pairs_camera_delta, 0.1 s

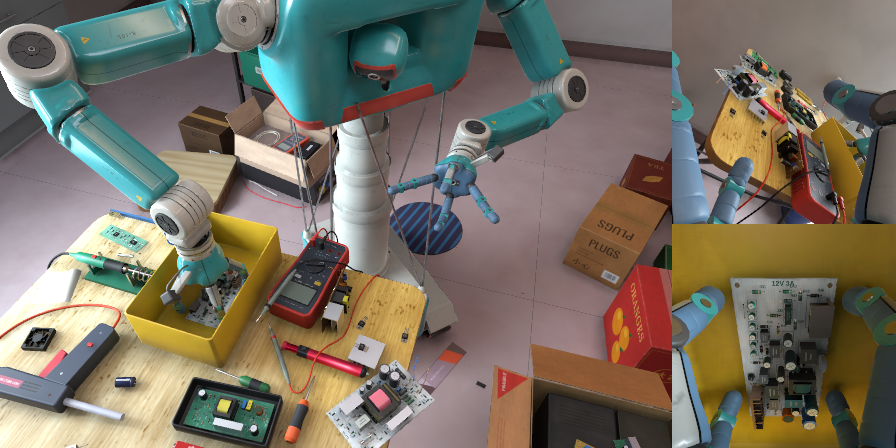R -219 128 873, 4 70 71, -43 -63 65, 103, tips 0 -59 123, 58 0 124, 0 58 124, -58 0 124. L 186 -28 855, -41 66 -63, -4 -70 -71, 74, tips 0 44 123, 90 0 113, 0 -43 123, -96 0 109. Camera 725, -3 -70 -71

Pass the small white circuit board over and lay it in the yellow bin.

R: position x=+0 y=-16 z=-16 grip=+13 thumb thumb_x=+0 thumb_y=-7 thumb_z=+0 index index_x=+7 index_y=+0 index_z=+0 middle middle_x=+0 middle_y=+7 middle_z=+0 ring ring_x=-6 ring_y=+0 ring_z=+0 | L: position x=+0 y=+0 z=+0 grip=+1 thumb thumb_x=+0 thumb_y=-1 thumb_z=+0 index index_x=+4 index_y=+0 index_z=-4 middle middle_x=+0 middle_y=-1 middle_z=+0 ring ring_x=+1 ring_y=+0 ring_z=+0
